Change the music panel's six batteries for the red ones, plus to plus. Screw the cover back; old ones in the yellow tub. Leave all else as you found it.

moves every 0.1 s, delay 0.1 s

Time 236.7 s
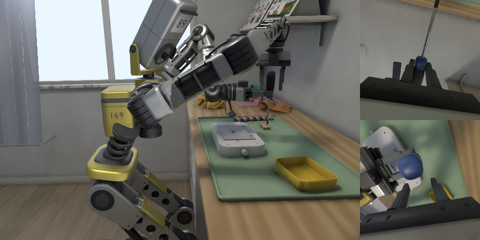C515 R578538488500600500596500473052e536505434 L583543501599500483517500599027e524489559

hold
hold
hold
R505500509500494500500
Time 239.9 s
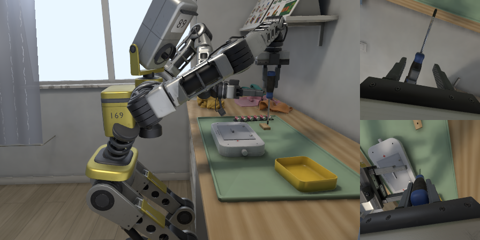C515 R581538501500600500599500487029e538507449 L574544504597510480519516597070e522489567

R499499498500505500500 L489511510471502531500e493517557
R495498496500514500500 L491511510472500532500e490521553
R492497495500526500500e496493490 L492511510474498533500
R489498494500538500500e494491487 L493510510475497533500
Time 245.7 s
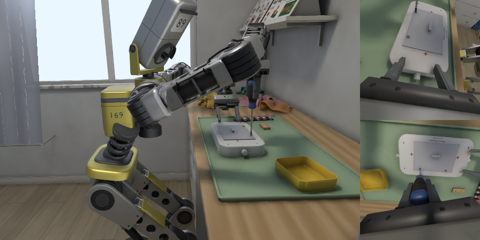C515 R562544488500600500470500595029e535509424 L551579536500566425400500500070e499534626

R501502500
R501501500
R501498500
R501495500499504500500
R501495501499524500500e496491502
R500498502500546500500e494489501
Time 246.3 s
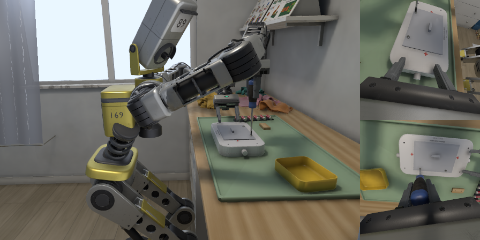C515 R562543488500600500472500596029e535508424 L551579536500566425400500500070e499534626

R500500501500556500500
R501500501500558500500e492488501
R502500501500558500500
R501499501500558500500e492487503
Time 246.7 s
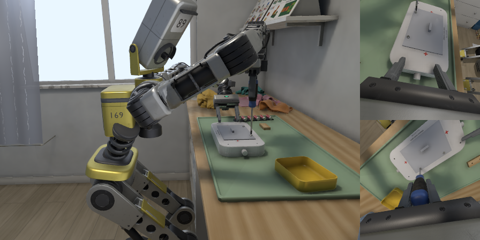C515 R562543488500600500546500589029e532503424 L551579536500566425400500500070e499534626

R501500501500558500500
R501500501500558500500e492487503
R502500500500558501500
R502500500500558500500e490486505
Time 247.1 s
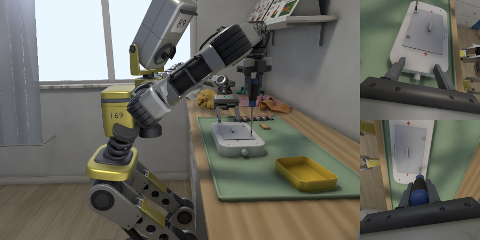C515 R562543488500600500598500522029e528498425 L551579536500566425400500500070e499534626

R502500500500558500500
R501500500500558500500e489486506
R501500500500558500500
R501500500500558500500e489486507
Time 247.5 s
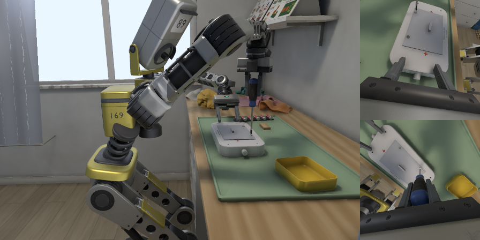C515 R562543488500600500579500439029e524492427 L551579536500566425400500500070e499534626

R501500500500558501500
R501500499500558501500e494493504
R501500499500558500500e498498500
R500500499500558500500e499499499
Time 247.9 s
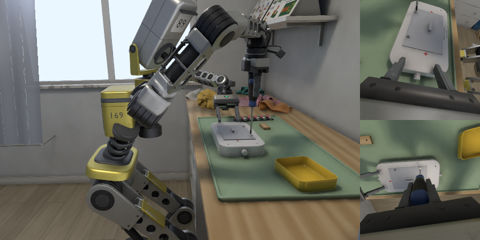C515 R563543488499600500505500400029e520488430 L551579536500566425400500500070e499534626

R500500500500558500500e499499500
R500501500500558500500e500500500
R500501500500558500500e500500500
R500502499500554500500e500499500
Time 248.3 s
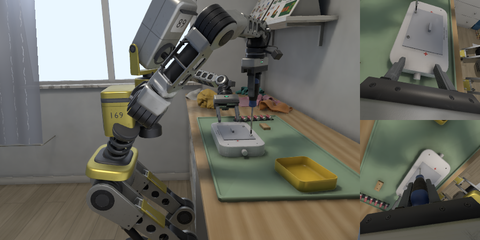C515 R562543488500600500427500432029e520487429 L551579536500566425400500500070e499534626

R500504500500534500500
R500506500500509500500
R501504500500478501500
R502502500500454501500
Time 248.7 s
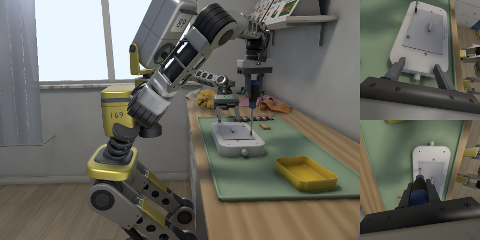C515 R562544487500600500403500476030e520487429 L551579536500566425400500500070e499533626

R502502501500443501500e512515493
R501502501500441500500
R501502501500441500500e510514495
R501502500500441501500
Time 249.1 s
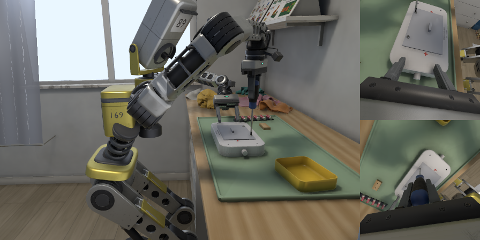C515 R562544488500600500446500416029e525493427 L551579536500566425400500500070e499534626

R501502501500441501500e508510497
R501502501500441501500
R500502501500440500500e508511498
R500502500500441501500
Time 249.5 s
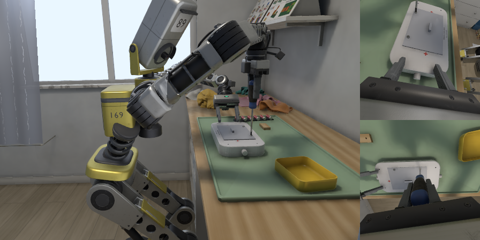C515 R563544488500600500530500405029e528498425 L551579536500566425400500500070e499533626

R500502500500441501500e508513498
R500502500500441501500
R500502500500441500500e508512499
R500502500500441500500
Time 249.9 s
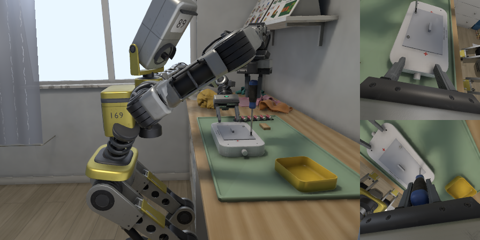C515 R562544488500600500596500472029e532504424 L551579536500566425400500500070e499534626

R500502500500441500500e507511500
R500502500499441500500
R500502499499441500500e505510500
R500502499500441500500e501502499
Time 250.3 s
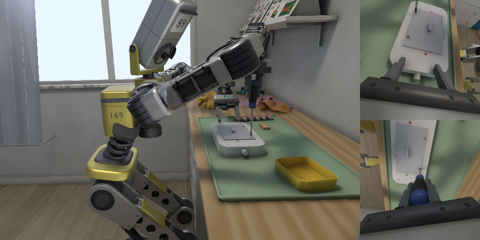C515 R562544488500600500589500546029e534508424 L551579536500566425400500500070e499534626

R500502499500441500500
R500502499500441500500e500499500
R501502499500442500500e499499500
R501502499500446500500e500501500
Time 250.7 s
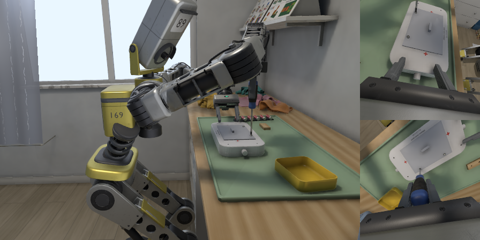C515 R562544488500600500521500598029e535509424 L551579536500566425400500500070e499534626

R501502500499466500500
R501502500499487500500
hold
hold
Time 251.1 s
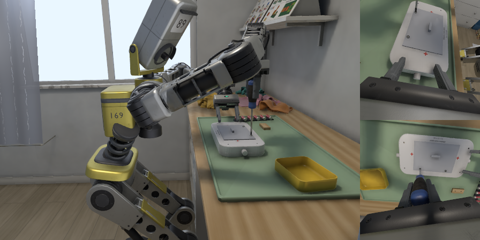C515 R562544488500600500469500595029e535509424 L551579536500566425400500500070e499534626

R501498500
R501495500500505501500
R501495500500525500500e496491501
R501498501500546500500e493487500
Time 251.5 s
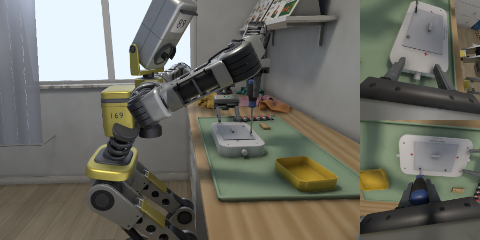C515 R562543488500600500484500599029e534508424 L551579536500566425400500500070e499534626

R500500501500556500500
R501500501500558500500e493488502
R501500501499558500500
R501500501500558500500e493487503
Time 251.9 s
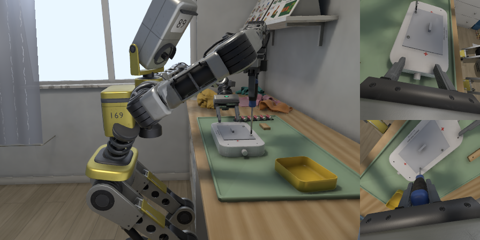C515 R562543488500600500555500583029e532504424 L551579536500566425400500500070e499534626

R502501501500558500500
R502500500500558501500e492487503
R501500501500558501500
R501500500500558500500e491487504
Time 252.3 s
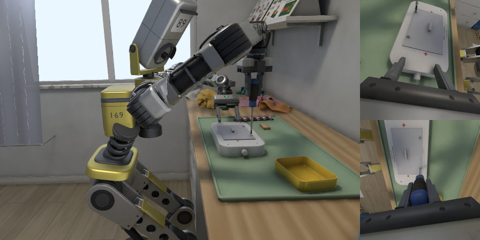C515 R562543488500600500599500511029e529498425 L551579536500566425400500500070e499534626

R501500500500558500500
R501500500500558500500e490486506
R502500500499558500500
R501500500499558500500e489486508
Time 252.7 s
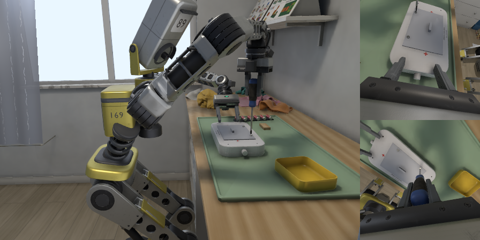C515 R562543488500600500565500424029e524491428 L551579536500566425400500500070e499534626

R501500500500558500500
R501500499500558500500
R501500499500558500500e497497501
R501500499500558500500
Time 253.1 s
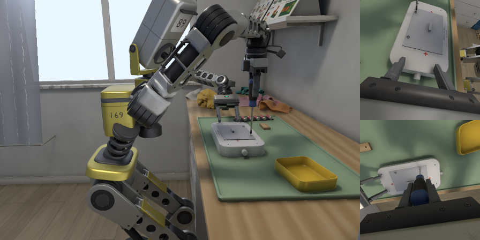C515 R563543488500600500494500400029e520487430 L551579536500566425400500500070e499534626

R500501499500558500500e500501498
R500500500500558500500e501502497
R500501500500558500500e500500499
R500502500500554500500e500500499
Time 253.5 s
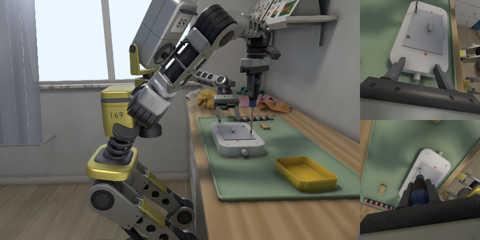C515 R562543487500600500420500440029e520487429 L551579536500566425400500500070e499534626

R500504500500534500500
R501506500500509500500
R501504500500478500500
R501502500500454500500
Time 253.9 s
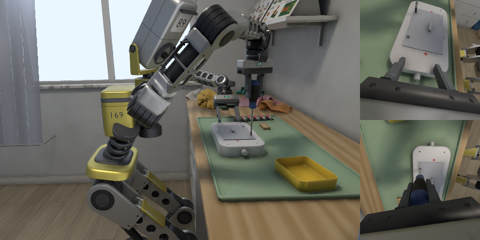C515 R562544487500600500404500472029e520488429 L551579536500566425400500500070e499533626

R502502500500443501500e512515493
R502502501500441501500
R501502501500441500500e511514495
R501502501500441500500
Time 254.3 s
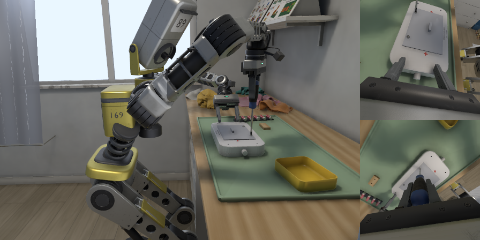C515 R563544488500600500456500410029e525493427 L551579536500566425400500500070e499534626

R501502501500441501500e507510497
R501502500500441501500
R500502500500441500500e507511497
R500502500500440500500
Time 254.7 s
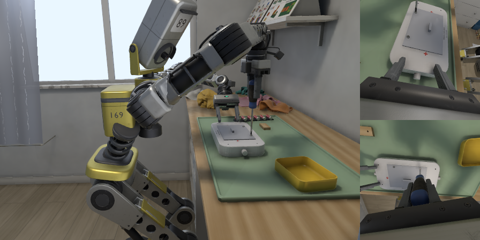C515 R563544488500600500540500408029e529498425 L551579536500566425400500500070e499534626

R500502501499440501500e508512499
R500502501499441501500
R500502500500441500500
R500502499500441500500e507512499
